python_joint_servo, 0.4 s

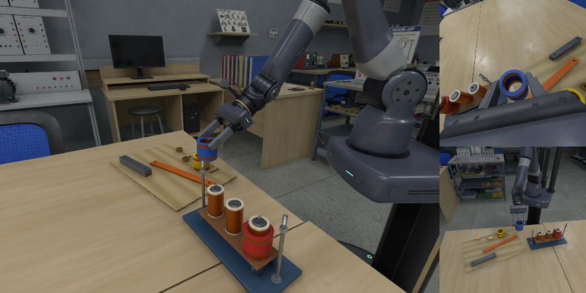R joints 7 38 113 124 33 29, 560 44 925, 73 37 -58, 46 -89 0, 56. Torso joints 504. Base. Camera 540 636 1160, -2 -92 -39, -100 2 1
arm.servo_j([0.116, 0.670, 1.964, 2.173, 0.582, 0.510])
arm.gripper.move(0.056)
torso.move(0.504)
base.move(0.000, 0.000, 0.000)

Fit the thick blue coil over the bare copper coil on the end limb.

arm.servo_j([-0.068, 0.561, 2.121, 2.334, 0.592, 0.404])
arm.gripper.move(0.047)
